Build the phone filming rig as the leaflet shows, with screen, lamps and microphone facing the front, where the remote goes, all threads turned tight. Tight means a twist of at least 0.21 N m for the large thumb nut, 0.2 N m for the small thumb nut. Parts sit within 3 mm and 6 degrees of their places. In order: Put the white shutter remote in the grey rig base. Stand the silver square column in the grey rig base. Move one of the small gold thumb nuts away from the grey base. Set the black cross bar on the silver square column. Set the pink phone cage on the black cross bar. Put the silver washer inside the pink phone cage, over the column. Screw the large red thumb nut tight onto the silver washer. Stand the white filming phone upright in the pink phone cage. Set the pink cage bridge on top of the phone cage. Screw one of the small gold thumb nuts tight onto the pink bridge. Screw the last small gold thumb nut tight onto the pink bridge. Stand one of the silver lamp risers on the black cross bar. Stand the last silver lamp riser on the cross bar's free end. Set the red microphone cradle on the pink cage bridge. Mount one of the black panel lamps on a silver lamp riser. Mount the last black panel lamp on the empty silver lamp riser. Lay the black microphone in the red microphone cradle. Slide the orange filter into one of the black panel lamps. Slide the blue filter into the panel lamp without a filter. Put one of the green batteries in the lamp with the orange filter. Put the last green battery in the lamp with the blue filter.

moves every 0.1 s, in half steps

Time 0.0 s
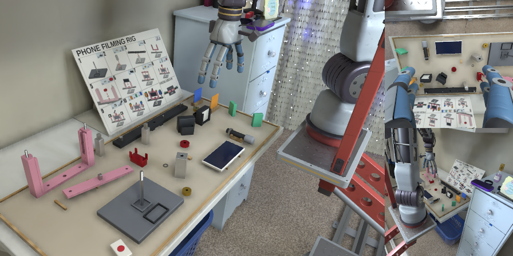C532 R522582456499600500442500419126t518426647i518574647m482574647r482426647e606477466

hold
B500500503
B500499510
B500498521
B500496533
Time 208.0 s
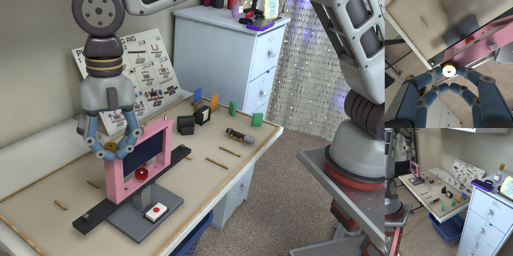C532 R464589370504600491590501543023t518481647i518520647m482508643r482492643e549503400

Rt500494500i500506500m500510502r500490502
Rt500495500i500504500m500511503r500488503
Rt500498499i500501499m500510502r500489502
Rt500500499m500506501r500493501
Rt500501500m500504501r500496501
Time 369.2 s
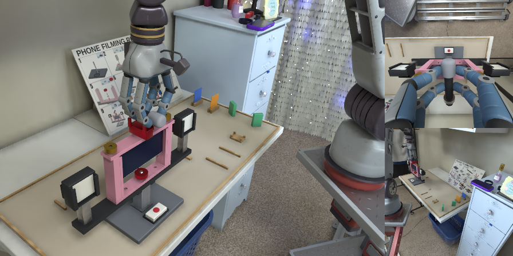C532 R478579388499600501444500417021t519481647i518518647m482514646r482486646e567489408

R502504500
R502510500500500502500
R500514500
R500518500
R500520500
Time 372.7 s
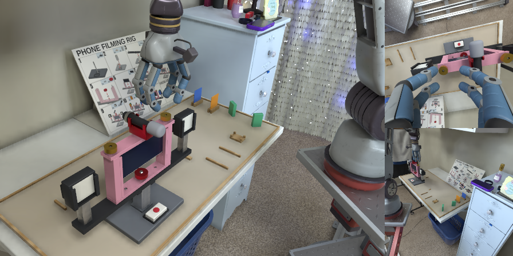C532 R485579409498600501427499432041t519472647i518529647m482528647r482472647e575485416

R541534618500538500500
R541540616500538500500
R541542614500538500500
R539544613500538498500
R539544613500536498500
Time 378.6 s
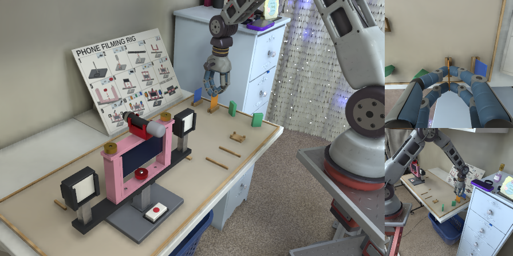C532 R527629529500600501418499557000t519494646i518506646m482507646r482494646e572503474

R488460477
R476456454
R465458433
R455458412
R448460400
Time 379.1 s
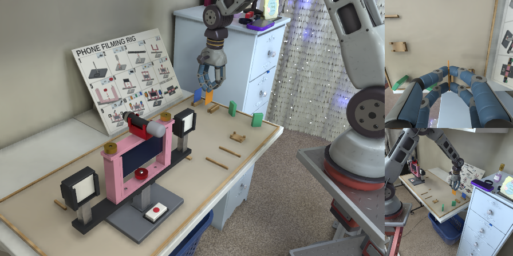C532 R520619516500600501418499557000t519494646i518506646m482507646r482494646e573497464

R444460393
R444460393
R442458393
R442458391
R444458391
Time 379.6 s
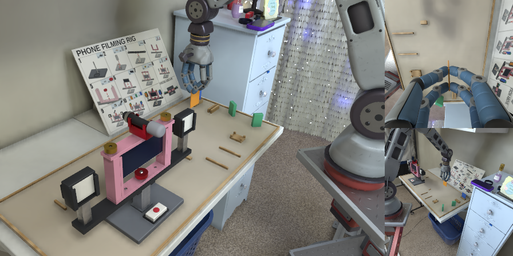C532 R504607486500600501418499558000t519494646i518506646m482507646r482494646e571491448

R444458393500500502500
R442460393
R442460393i500464475m500466477r500533478
R442460393500502500500
R444458393
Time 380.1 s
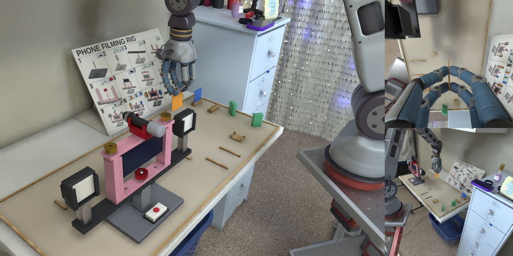C532 R490597459499600502419498558000t519494646i518506646m482507646r482494646e570488435

R442458393
R444460393
R442462393
R444460393
R442458391
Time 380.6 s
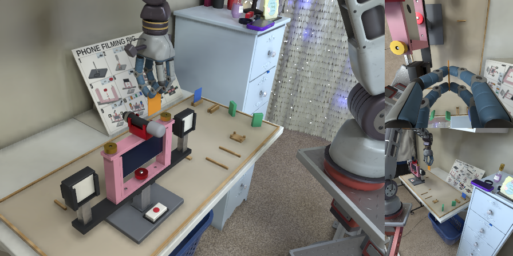C532 R476586432499600502419498558000t519494646i518506646m482507646r482494646e565490425

R442458391
R442464391500500502500
R442468393
R442474391
R440482389
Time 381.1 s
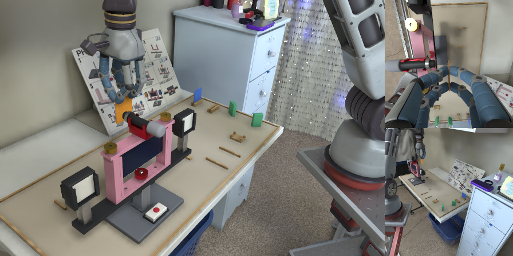C532 R461578404498600502419497558000t519494646i518506646m482507646r482494646e555496414

R441490387
R443496387
R453500386
R467500383
R489502385
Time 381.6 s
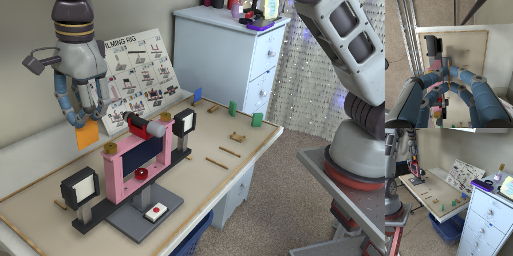C532 R449577375498600502419497558000t519494646i518506646m482507646r482494646e542509401

R507502390500500502500
R519502407
R520504427
R515504457500502500500
R510504477i500464474r500532478
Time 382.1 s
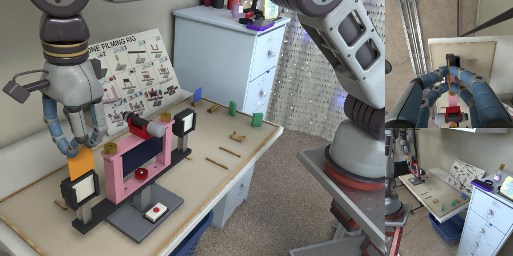C532 R453578357498600503419497559000t519494646i518506646m482507646r482494646e542512390

hold
hold
hold
R500502500498500500500
R498506500496500500500
R498510500
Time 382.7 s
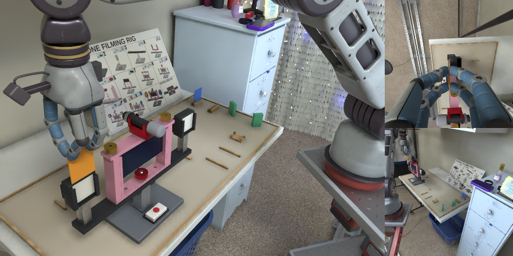C532 R454578356498600502419497559000t519494646i518506646m482507646r482494646e543512390

R500512500498500500500
R500510500
R500506500
hold
hold
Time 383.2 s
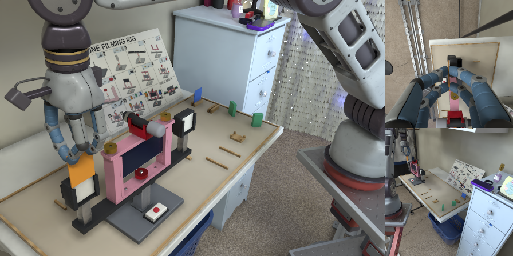C532 R453581356498600500419498559000t519494646i518506646m482507646r482494646e542512390

R500500500
hold
hold
R502500500498498500500
R504502500
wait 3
R500500502
R498500502
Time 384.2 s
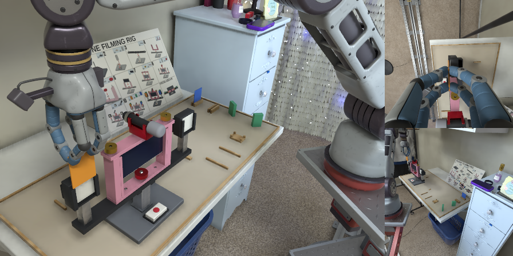C532 R454581356498600499419499558000t519494646i518506646m482507646r482494646e543511391

R496500504
R496502504
R498504504502502500500
R498506502
R498506500
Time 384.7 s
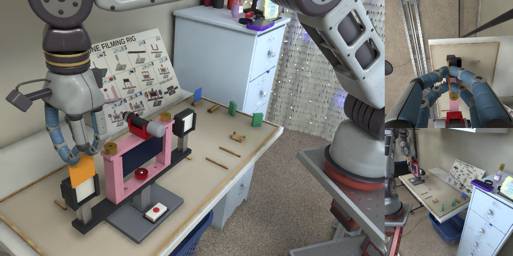C532 R453581357498600500419498559000t519494646i518506646m482507646r482494646e542512391

R500504500
R500502500
hold
Ri500463473r500532479
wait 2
R500506500
R500514500
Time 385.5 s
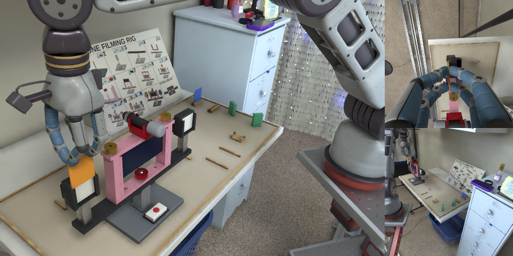C532 R453582357498600500419498559000t519494646i518506646m482507646r482494646e542512391

R498528498
R498538498
R500542500
R502536500500500502500
R502526500
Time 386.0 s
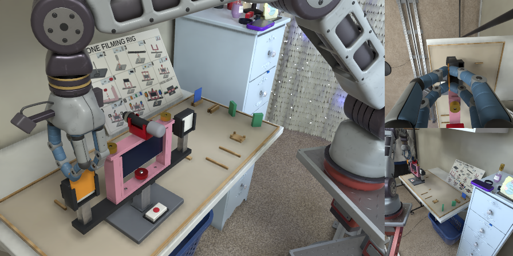C532 R453590357498600500419498559000t519494646i518506646m482507646r482494646e541513390

R500514500
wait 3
Rt500513493i500479488m500481490r500517491
Rt500501500i500499500m500499500r500501500
Rt500499500i500501500m500501500r500499500
hold
